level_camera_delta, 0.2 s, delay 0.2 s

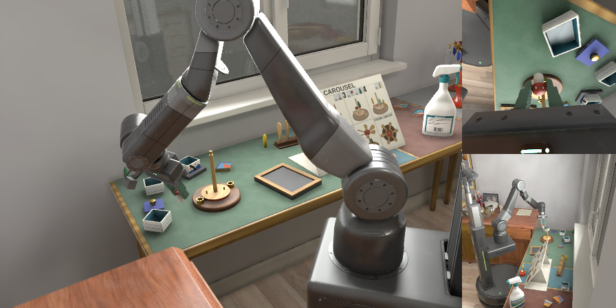R -187 545 932, 26 91 33, -78 0 63, 26. Base. Camera 645, -4 43 90, 100 9 0

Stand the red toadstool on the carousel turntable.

R537500575500534499489 B500500500
